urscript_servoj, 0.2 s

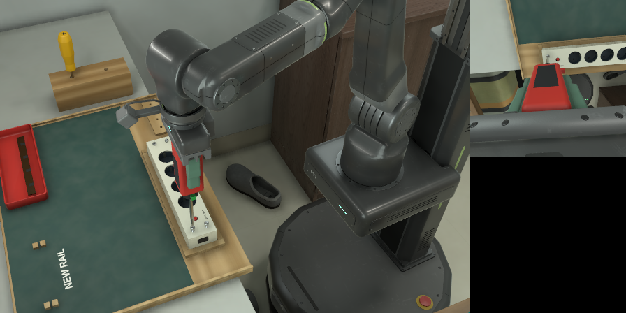R joints -17 27 65 0 88 21, 564 85 222, 0 0 -100, -8 -100 0, 42. Torso joints 302. Camera 789 701 910, -32 -63 -71, -89 45 0
servoj([-0.2968, 0.4643, 1.1418, -0.0038, 1.5349, 0.3729])
rq_move(158)
set_torso([0.302])

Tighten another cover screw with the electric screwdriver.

servoj([-0.2939, 0.4606, 1.1440, -0.0038, 1.5363, 0.3700])
rq_move(181)
